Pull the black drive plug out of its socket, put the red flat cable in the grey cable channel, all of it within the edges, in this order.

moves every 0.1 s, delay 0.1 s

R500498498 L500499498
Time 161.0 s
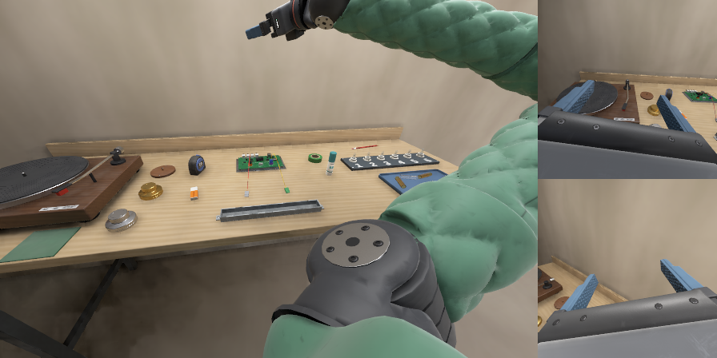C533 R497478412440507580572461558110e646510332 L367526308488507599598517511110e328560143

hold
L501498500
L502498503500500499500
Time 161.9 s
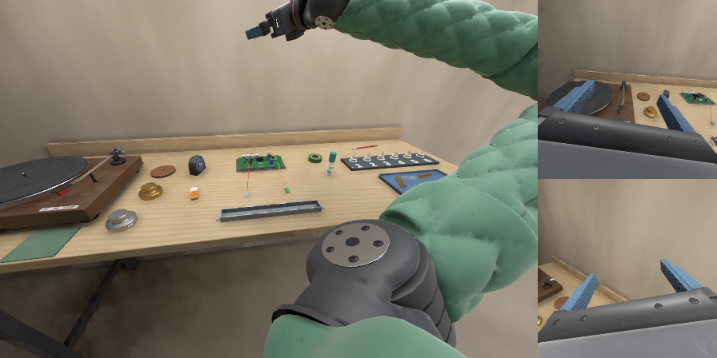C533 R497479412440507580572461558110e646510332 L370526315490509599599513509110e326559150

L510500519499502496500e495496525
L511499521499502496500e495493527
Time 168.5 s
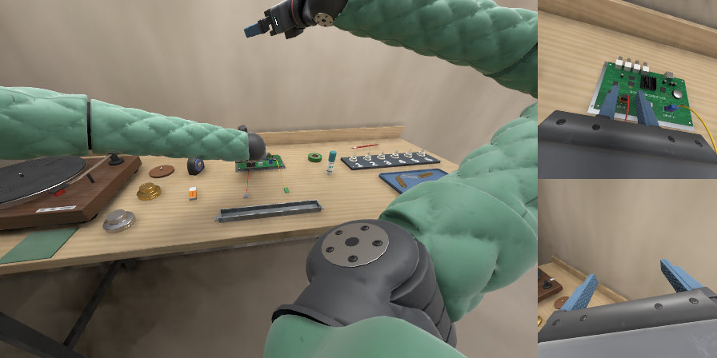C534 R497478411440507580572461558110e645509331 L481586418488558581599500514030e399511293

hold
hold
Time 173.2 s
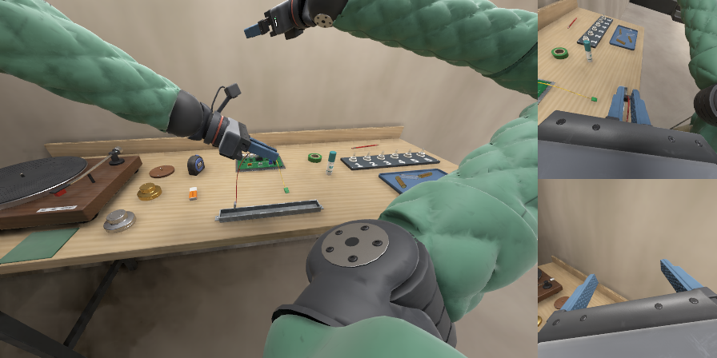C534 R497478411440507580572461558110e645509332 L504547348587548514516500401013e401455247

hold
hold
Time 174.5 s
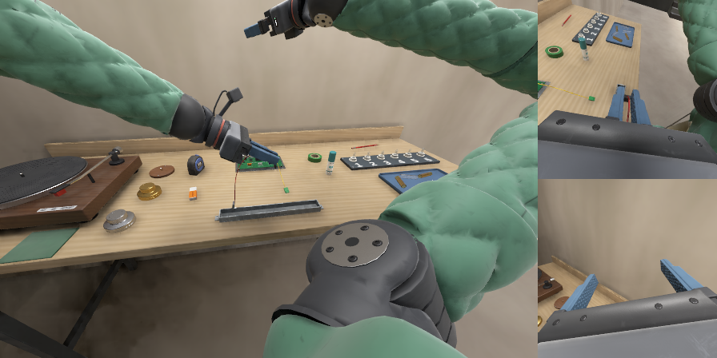C534 R497478411440507580572461558110e645509332 L505551348587548512513500401013e401456250

L512525501
L517526503e505518527
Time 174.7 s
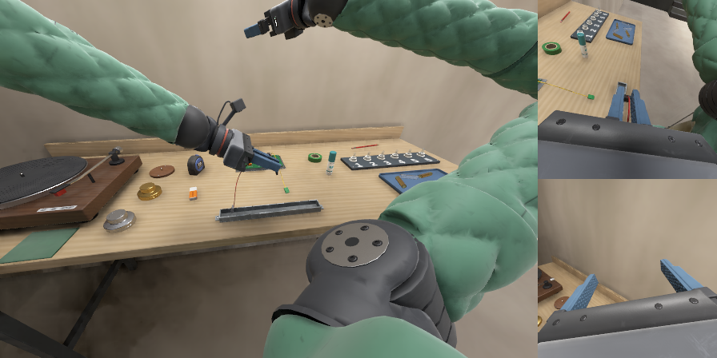C534 R497478411440507580572461558110e645509332 L506556348587548512513500401013e401459253

L521527503
L522526503
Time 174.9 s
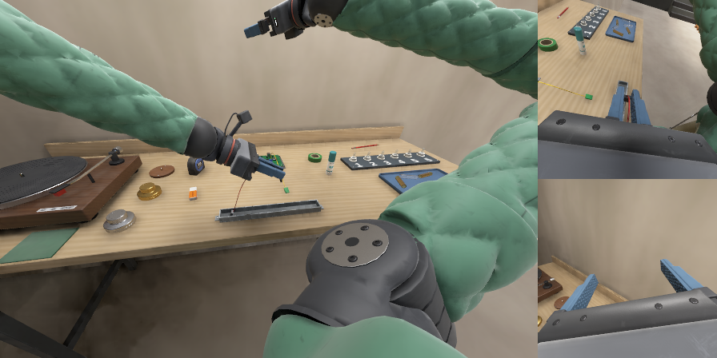C534 R497478411440507580572461558110e645509332 L510562349587548512513500401013e401462258

L521526504
L520526504e509522529
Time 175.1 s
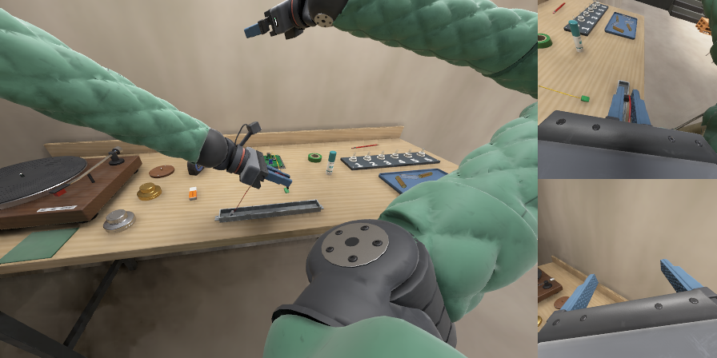C534 R497478411440507580572461558110e645509331 L515568350587548511513500401013e402467264

L515522502e509518523
L511519500e505517519
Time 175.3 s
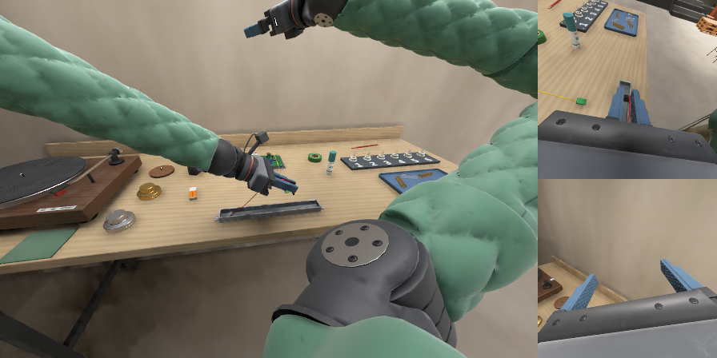C534 R497478411440507580572461558110e645509331 L519574351587548512513500401013e403472269

L507517499e502517516
L505516499e502516515
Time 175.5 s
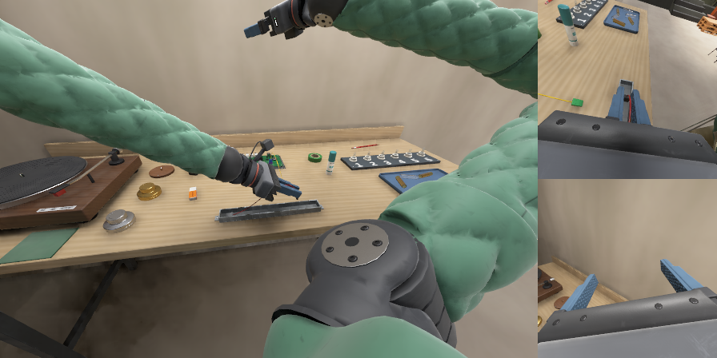C534 R497478411440507580572461558110e644509331 L522579351587548512513500401013e403475272

L504514499e502514513
L503512499e502512512
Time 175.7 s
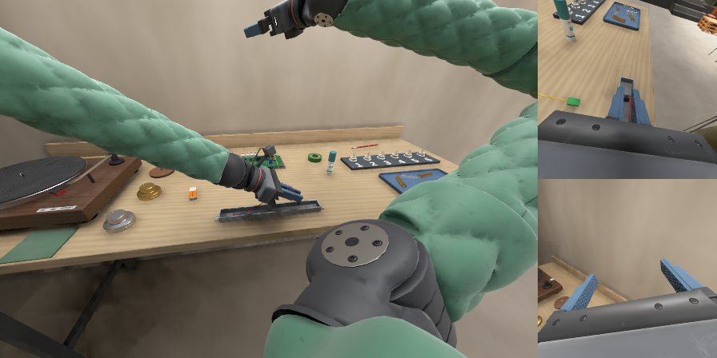C534 R497478411440507580572461558110e645509331 L523582351587548512513500401013e403478275

L502506499e503508508
Le504504505
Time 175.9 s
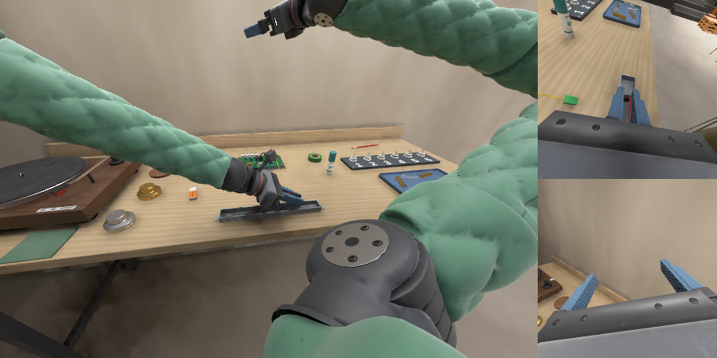C534 R497478411440507580572461558110e645509331 L523586351587548512513500401013e403481277

hold
hold
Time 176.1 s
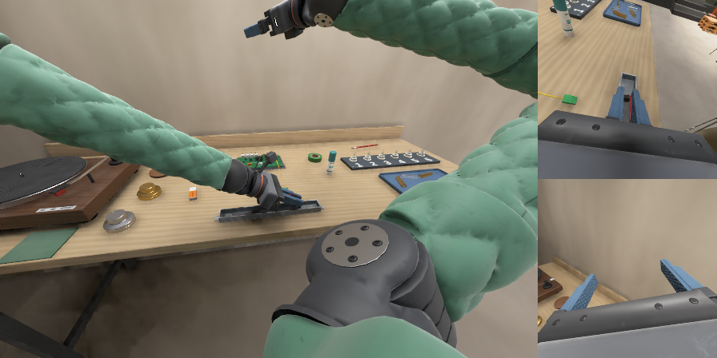C534 R497478411440507580572461558110e645509331 L524586351587548512513500401013e403481277

hold
L500499499
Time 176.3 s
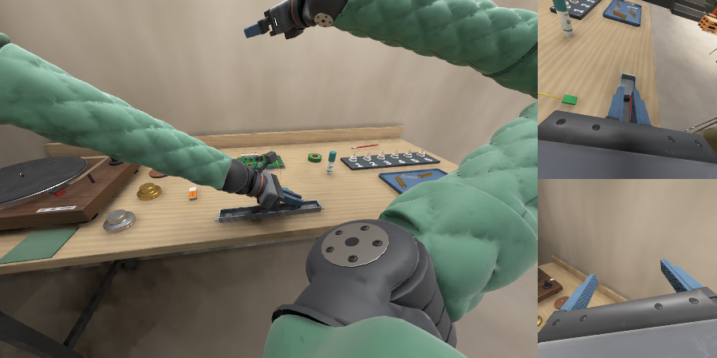C534 R497478411440507580572461558110e645509331 L524586351587548512513500401013e402481277

L499500499
L499500500
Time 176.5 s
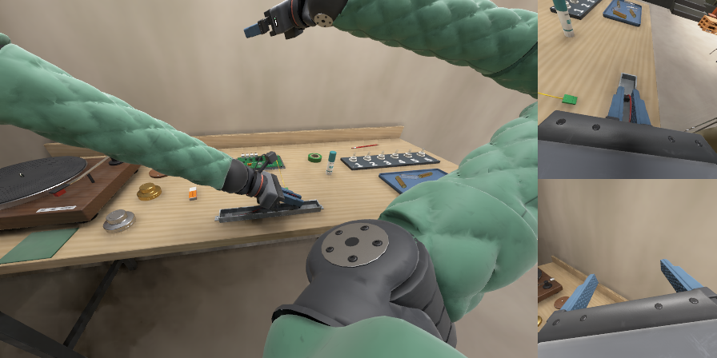C534 R497478411440507580572461558110e645509331 L524586351587548512513500401013e403481277

hold
hold
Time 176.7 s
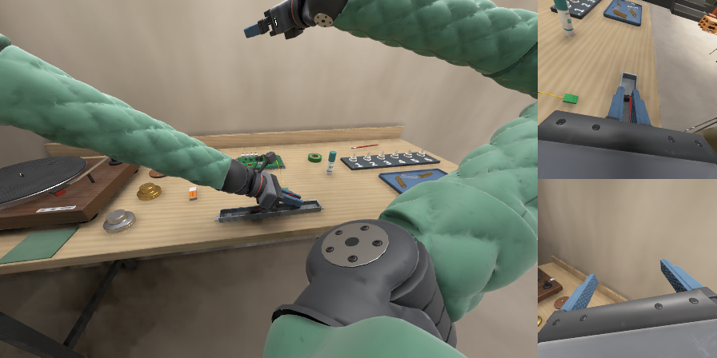C534 R496478411440507580572461558110e645509331 L523586352587548512513500401013e402481277

hold
L500498498500500500510
L500498498500500500508
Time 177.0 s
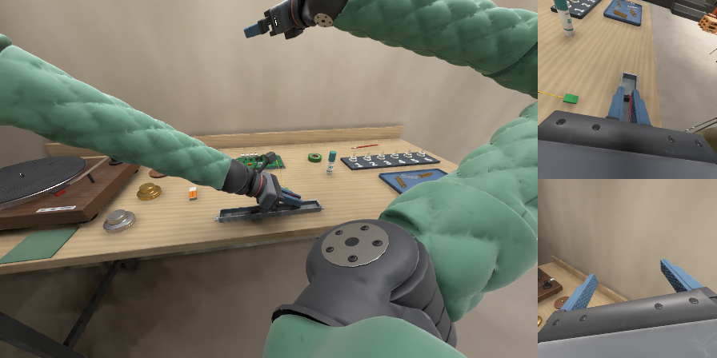C534 R497478411440507580572461558110e645509331 L523586352587548512513500401013e402481277

hold
hold
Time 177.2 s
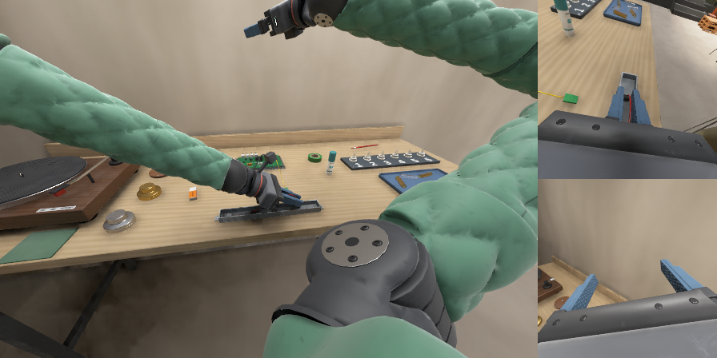C534 R497478411440507580572461558110e645509331 L523586352587549512513500401022e402481277

L500495499
L500489499
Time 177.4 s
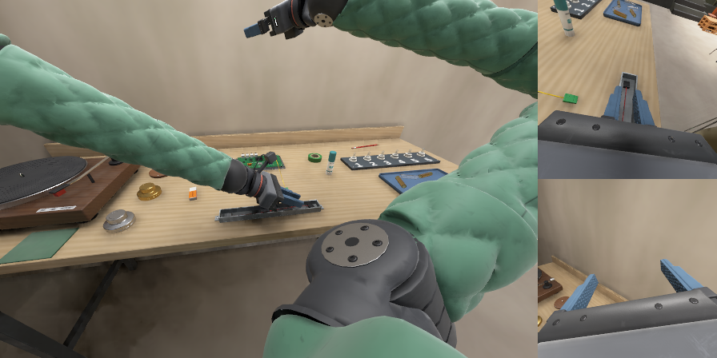C534 R497478411440507580572461558110e645509331 L523586352587549512513500401021e402481277

L500480499500500500540
L499471498500500500540
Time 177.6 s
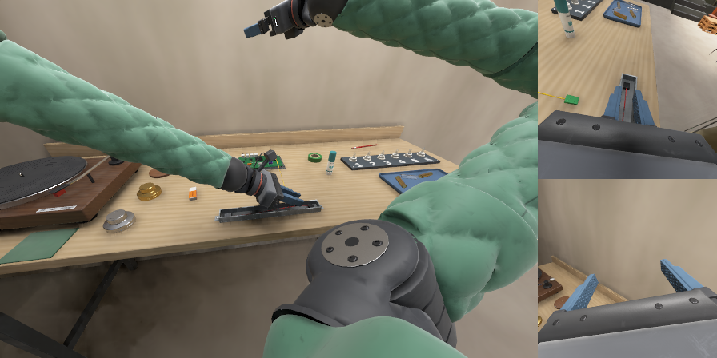C534 R497478411440507580572461558110e645509331 L523584352587548512513500401021e403480276

L496464498500500500540e513474484
L493457498500500500540e514469479
